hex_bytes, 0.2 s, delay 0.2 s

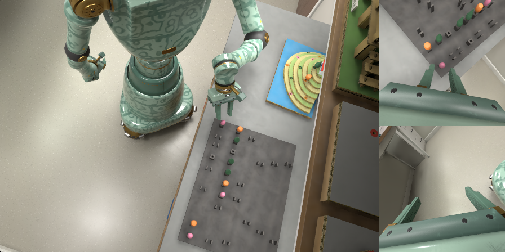R -356 1415 908, -11 53 84, 87 47 -18, 110. L 246 1017 429, 17 88 -45, -93 -1 -36, 36. Base. Camera 1945, 11 93 35, 99 -11 0

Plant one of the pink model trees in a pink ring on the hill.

8008008008008008000007E88078CC800800800C33800800800
